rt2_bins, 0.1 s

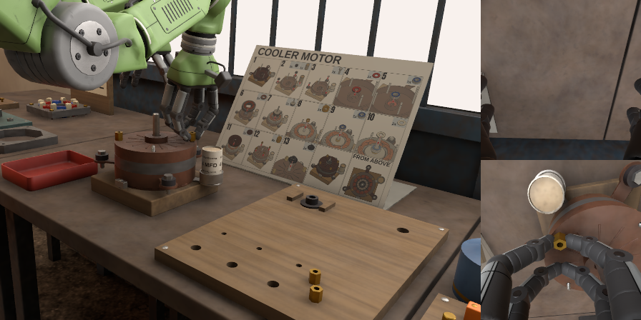R 422 26 102, -4 17 -98, -98 -18 1, 8, tips 18 -12 146, 18 11 146, -18 6 145, -18 -5 146. L 483 328 125, 0 0 -100, -31 95 0, 126, tips 19 86 139, 18 -86 139, -18 -86 139, -18 87 139. Base. Camera 40 -710 307, 54 78 -30, 83 -55 6

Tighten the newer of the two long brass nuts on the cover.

0 131 127 128 128 128 83 255 128 128 128 128 128 128 128 128 128 128 128 128 128 128 128 128 128 128 0 128 128 128 128 128 128 128 128 128 128 128 128 128 128 128
